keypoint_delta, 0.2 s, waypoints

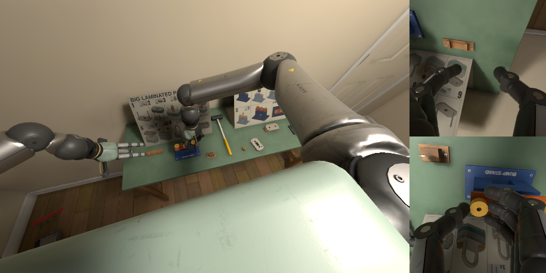R -59 641 357, 0 100 -1, -92 0 -39, 22, tips 0 -19 145, 23 18 146, 0 20 147, -23 15 146. L -372 584 253, 12 95 29, -96 18 -20, 44, tips 0 31 145, 23 -103 129, 0 -30 147, -23 -103 129. Base. Head -16 58. Camera 1602, 0 85 52, 100 0 0

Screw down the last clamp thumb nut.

R499500501489500483511500520t500503499i500500500m500494499r500500500 L500500500495501499504499501t500500500i500500500m500500500r500500500 B500500500 E501500
